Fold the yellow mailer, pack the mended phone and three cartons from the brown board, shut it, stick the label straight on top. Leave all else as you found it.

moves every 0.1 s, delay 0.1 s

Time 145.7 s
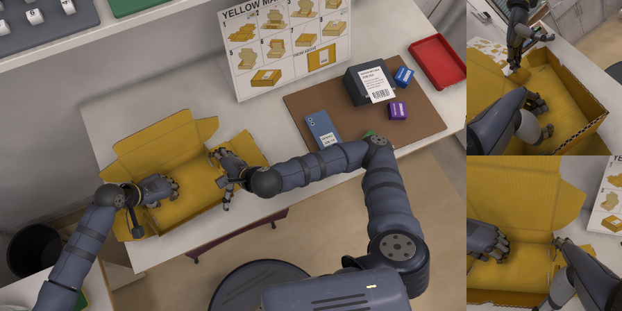C570 R487756323457587477474513596096t515464607i522630607m503632607r488631605l469625583e589727337 L448768313499600500416499446027t516473623i521432624m504430625r488428622l473426610e404710229

R499515499508500502500i497500500
R498511500505500501500m502497503
Ri496500499
R498504502m502496502
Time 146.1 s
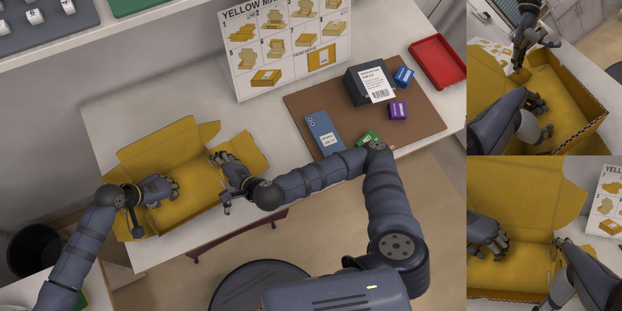C570 R488760323455588487474501597096t515464607i522630608m503632607r488631605l469625583e590731334 L448768313499600500416499446027t516473623i521432624m504430625r488428622l473426610e404710229

Rm502496502
Rt493503503
Rt488514510
Rt489523513
Rt490519509
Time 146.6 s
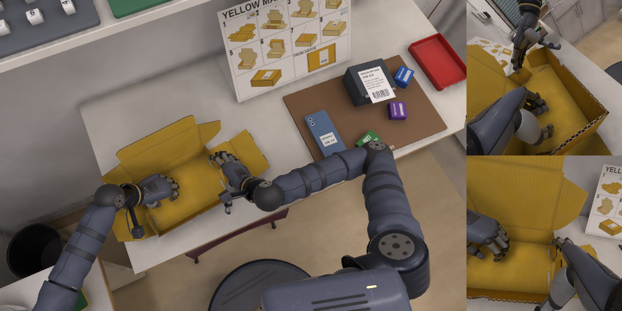C570 R488760323455588487474501597096t507471613i522629607m503631607r488631605l469625583e590731334 L448768313499600500416499446027t516473623i521432624m504430625r488428622l473426610e404710229

Rt491523507
Rt493519505
Rt495513503
Rt495503499i495500500
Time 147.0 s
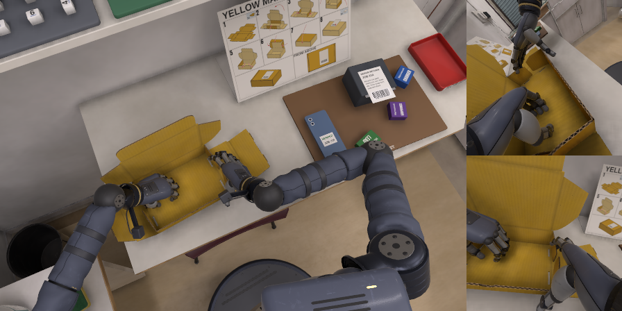C570 R488760323455588487474501597096t496496622i522629607m503631607r488631605l469625583e590731334 L448768313499600500416499446027t516473623i521432624m504430625r488428622l473426610e404710229

Rt493502497
Rt495500497
hold
hold
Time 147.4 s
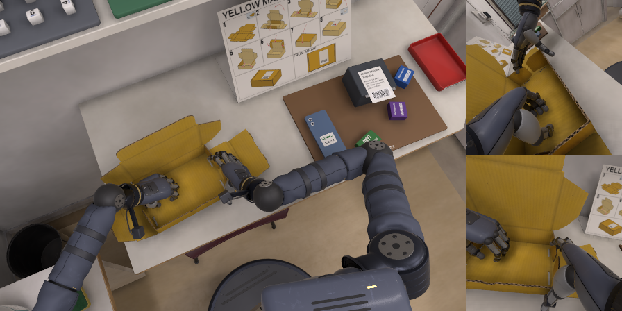C570 R488760323455588487474501597096t490496619i522630607m503631607r488631605l469625583e590731334 L448768313499600500416499446027t516473623i521432624m504430625r488428622l473426610e404710229

hold
L497511498
L497507498
L497502498
L497495498
